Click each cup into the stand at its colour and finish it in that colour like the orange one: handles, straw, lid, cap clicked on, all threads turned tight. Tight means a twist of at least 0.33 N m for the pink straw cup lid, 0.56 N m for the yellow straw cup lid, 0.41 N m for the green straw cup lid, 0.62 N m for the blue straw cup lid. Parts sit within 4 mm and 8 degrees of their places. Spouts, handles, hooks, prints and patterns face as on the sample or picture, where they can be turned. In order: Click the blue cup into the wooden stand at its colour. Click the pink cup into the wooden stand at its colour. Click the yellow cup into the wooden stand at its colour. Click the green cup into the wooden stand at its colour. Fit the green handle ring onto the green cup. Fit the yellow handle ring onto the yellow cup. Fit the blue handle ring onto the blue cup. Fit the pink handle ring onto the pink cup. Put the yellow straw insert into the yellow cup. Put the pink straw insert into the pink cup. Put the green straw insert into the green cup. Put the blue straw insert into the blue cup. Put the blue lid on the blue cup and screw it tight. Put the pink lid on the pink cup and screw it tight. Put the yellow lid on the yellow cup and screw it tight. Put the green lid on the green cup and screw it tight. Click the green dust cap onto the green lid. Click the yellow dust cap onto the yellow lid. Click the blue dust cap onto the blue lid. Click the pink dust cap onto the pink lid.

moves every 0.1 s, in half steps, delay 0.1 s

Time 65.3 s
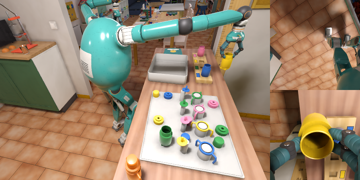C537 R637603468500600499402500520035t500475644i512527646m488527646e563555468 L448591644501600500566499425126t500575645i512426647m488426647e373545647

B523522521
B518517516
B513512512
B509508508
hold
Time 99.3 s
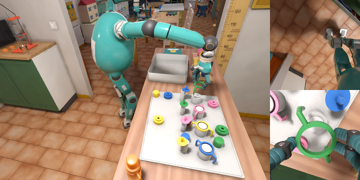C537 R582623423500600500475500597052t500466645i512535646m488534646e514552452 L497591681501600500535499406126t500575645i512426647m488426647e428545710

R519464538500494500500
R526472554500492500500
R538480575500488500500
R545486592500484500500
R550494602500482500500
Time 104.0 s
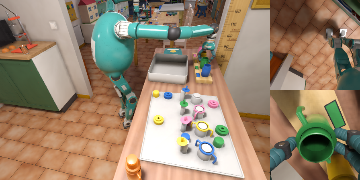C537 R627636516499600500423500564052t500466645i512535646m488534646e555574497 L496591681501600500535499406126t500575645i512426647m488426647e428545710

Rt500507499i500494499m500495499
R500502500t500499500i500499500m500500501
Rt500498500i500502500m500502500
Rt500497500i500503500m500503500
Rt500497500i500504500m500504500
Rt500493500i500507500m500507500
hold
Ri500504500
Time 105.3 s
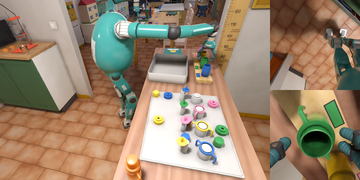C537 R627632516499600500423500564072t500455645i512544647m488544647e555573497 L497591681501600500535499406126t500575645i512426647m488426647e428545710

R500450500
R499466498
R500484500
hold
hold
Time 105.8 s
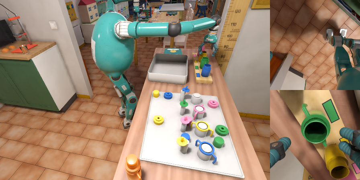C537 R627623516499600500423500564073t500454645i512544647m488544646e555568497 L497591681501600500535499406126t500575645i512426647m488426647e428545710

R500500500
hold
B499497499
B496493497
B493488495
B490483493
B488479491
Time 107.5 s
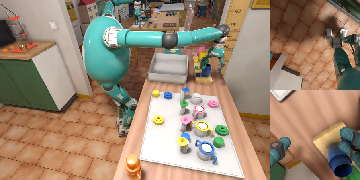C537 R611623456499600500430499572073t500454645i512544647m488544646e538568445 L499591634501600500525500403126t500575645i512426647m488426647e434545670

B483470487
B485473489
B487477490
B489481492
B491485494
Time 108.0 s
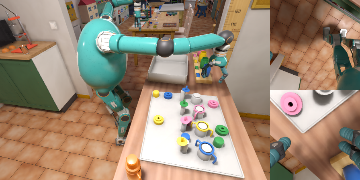C537 R602623429499600500434499575073t500454645i512544647m488544646e527568420 L498591612501600500520500402126t500575645i512426647m488426647e435545650

B494490496
B497495498
hold
hold
hold
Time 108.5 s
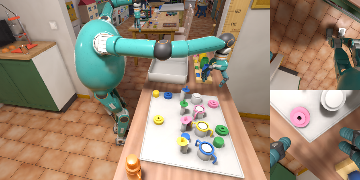C537 R599623423499600500435499576073t500454645i512544647m488544646e526568416 L498591607501600500519500402126t500575645i512426647m488426647e435545647

hold
R499500496
R492496483500492500500
R483494465500482500500
R467490437500464500500
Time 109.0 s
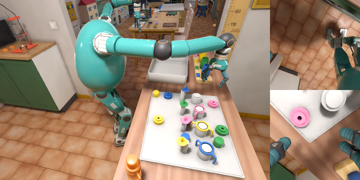C537 R599622422499600500433500574073t500454645i512544647m488544646e525568415 L498591607501600500519499402126t500575645i512426647m488426647e435545647

R454490411500446500500
R446490394500428500500
R444494388500416500500
R443496390500410500500
R443502390500408500500
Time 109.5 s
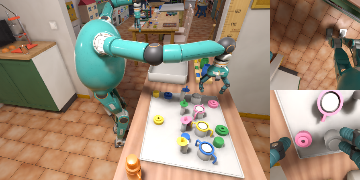C537 R587620398499600500404500528073t500454645i512544647m488544646e512565398 L498591607501600500519499402126t500575645i512426647m488426647e435545647

R444508388500408500500
R445516390500410500500
R455540408499420498500
R466562432500434500500
R479570461500452500500
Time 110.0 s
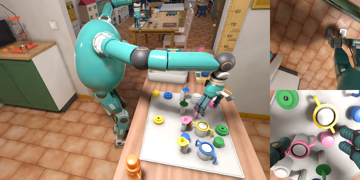C537 R571627368500600500417500444073t500454645i512544647m488544646e499566387 L498591607501600500519499402126t500575645i512426647m488426647e435545647

R491564482500470500500
R498548494498484501500
R500532500
R500514500499500498500
hold
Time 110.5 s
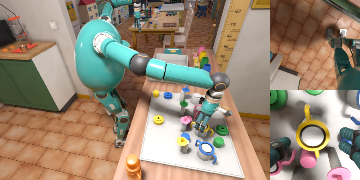C537 R569639364500600500430500428073t500454645i512544647m488544646e499570386 L498591607501600500519499402126t500575645i512426647m488426647e435545647

hold
hold
R502506506
R504514512
R503520510
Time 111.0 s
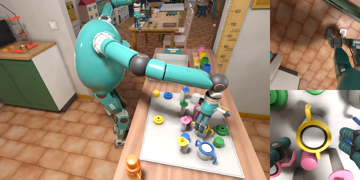C537 R569641365500600500430500429073t500454645i512544647m488544646e498570386 L498591607501600500519499402126t500575645i512426647m488426647e435545647

R501520504
R500516500
R500510500
hold
hold
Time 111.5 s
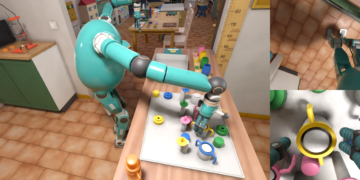C537 R570645366500600500430500429073t500454645i512544647m488544646e499572387 L498591607501600500519499402126t500575645i512426647m488426647e435545647

hold
R500502500t500509500i500491500m500491500
Rt500512500i500488500m500488500
Rt500512500i500488500m500488500
Rt500502500i500498500m500498500
Rt500506499i500496499m500496499
Rt500511498i500493499m500492499
R500498500t500514497i500491498m500490498
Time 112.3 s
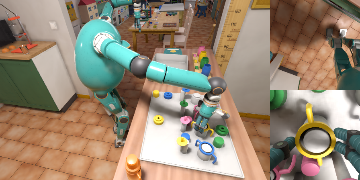C537 R570645366500600500430500429054t500464645i512535646m488535646e499573386 L498591607501600500519499402126t500575645i512426647m488426647e435545647

R500484500t500514497i500489498m500489498
R500464500m500488498
R500436500
R500410500
R500394500501500502500
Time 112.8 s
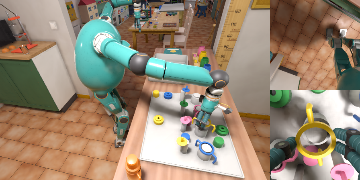C537 R570635365500600500430500429052t500465645i512534646m488535646e498569386 L498591607501600500519500402126t500575645i512426647m488426647e435545647

R500396500
R500420500
R500450500
R500476500
hold
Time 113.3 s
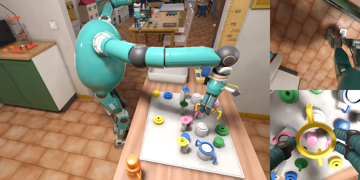C537 R570613366500600500430500429052t500465645i512534646m488535646e499561387 L498591607501600500519499402126t500575645i512426647m488426647e435545647

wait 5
R500502500
hold
hold
hold
B501501503
B504504512
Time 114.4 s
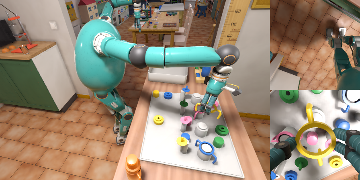C537 R570613366500600500430500429052t500465645i512534646m488535646e499561387 L498591607501600500519499402126t500575645i512426647m488426647e435545647

B507509526
B511513539
R502498506 B514517550
B516520560
B518523567
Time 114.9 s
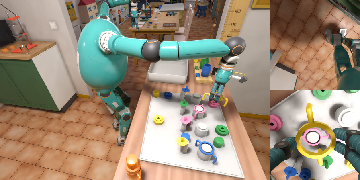C537 R592614393500600500440500420052t500465645i512534646m488535646e522561408 L488591623501600500532500405126t500575645i512426647m488426647e418545654

B519524572
B519525573
B519525573
B519524571
B517522565
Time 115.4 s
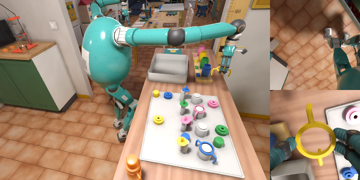C537 R622613449499600500462500408052t500465645i512534646m488535646e548561443 L465591647501600500555499416126t500575645i512426647m488426647e392545660

B515519557
B513515547
B510511536
B506508523
B503503510
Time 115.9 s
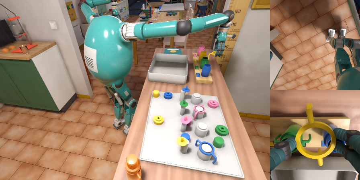C537 R636613500499600500481500402052t500465645i512534646m488535646e565561479 L442591662501600500571499429126t500575645i512426647m488426647e368545660

hold
hold
hold
hold
hold
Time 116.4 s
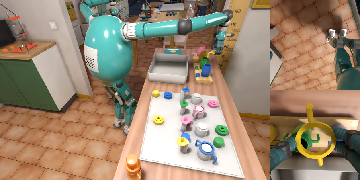C537 R637614504500600500483500401052t500465645i512534646m488535646e566561482 L440591662501600500572500430126t500575645i512426647m488426647e366545659

hold
hold
R499498512500512500500
R498496528500526500500
R497496546500546500500
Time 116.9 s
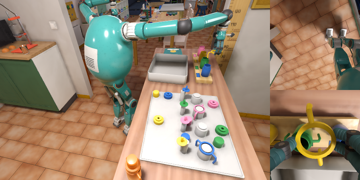C537 R636613505500600500480500402052t500465645i512534646m488535646e566561482 L440591662501600500572500430126t500575645i512426647m488426647e366545659

R496498558500564500500
R496498562500576500500
R496500560500582500500
R496500558502584500500
R496502556502584500500
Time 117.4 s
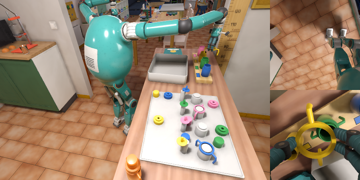C537 R635613522500600500423500437052t500465645i512534646m488535646e569562490 L440591663501600500572500430126t500575645i512426647m488426647e366545659

R496502556500584500500
R496506556500584500500
R496512560500582500500
R496518558500578500500
R497526550500564500500
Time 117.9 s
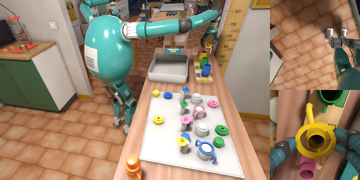C537 R634614536500600500400500502052t500465645i512534646m488535646e570564498 L440591663501600500572500430126t500575645i512426647m488426647e366545659

R499534538500546500500
R498542522500524500500
R499544508
R500534502
R500524500
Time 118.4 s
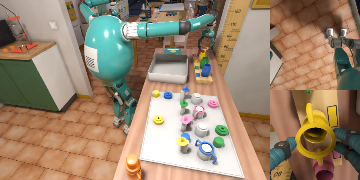C537 R634624545500600499407501537052t500465645i512534646m488535646e571568504 L440591663501600500572499430126t500575645i512426647m488426647e366545659

R500512502
hold
hold
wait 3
R500498498
R500498496
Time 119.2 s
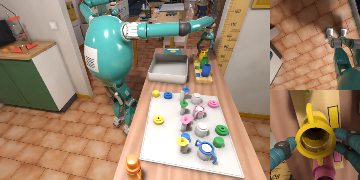C537 R634627545500600499407501537052t500465645i512534646m488535646e572570504 L440591663501600500572499430126t500575645i512426647m488426647e366545659

hold
hold
hold
R500502502500502500500
R500506504500502502500
R500510502
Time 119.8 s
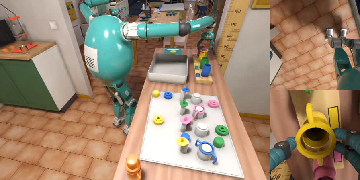C537 R634627545500600499407501538052t500465645i512534646m488535646e572570504 L440591663501600500572499430126t500575645i512426647m488426647e366545659

R500510502
R500510500
R500510500
R500512500
R500512500
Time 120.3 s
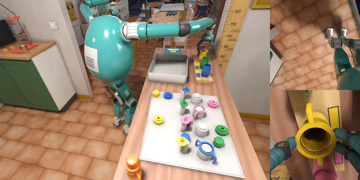C537 R634630545500600499407500538052t500465645i512534646m488535646e572571504 L440591663501600500572499430126t500575645i512426647m488426647e366545659

R500512500
R500510500
R500510500
R500512500
R500512500
